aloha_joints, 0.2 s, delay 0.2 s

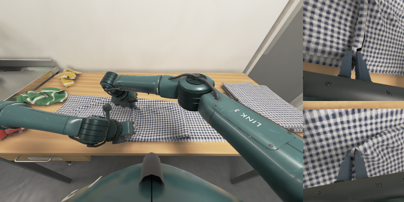R joints 86 -18 -99 53 -106 92 70, 508 100 866, 24 -27 -93, 0 -96 28, 8. L joints 84 47 -106 141 -141 70 109, 365 97 864, 49 -25 -84, 0 -96 29, 9. Torso joints 349. Base. Head 0 43. Camera 112 0 1282, 73 0 -68, 0 -100 0
[1.466, 0.828, -1.852, 2.455, -2.468, 1.222, 1.896, 0.08, 1.510, -0.308, -1.731, 0.918, -1.858, 1.606, 1.215, 0.08, 0.349, 0.000, 0.000, 0.000, 0.001, 0.752]

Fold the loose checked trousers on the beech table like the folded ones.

[1.466, 0.833, -1.853, 2.457, -2.470, 1.221, 1.894, 0.04, 1.509, -0.322, -1.734, 0.899, -1.858, 1.611, 1.207, 0.04, 0.349, 0.000, 0.000, 0.000, 0.002, 0.752]
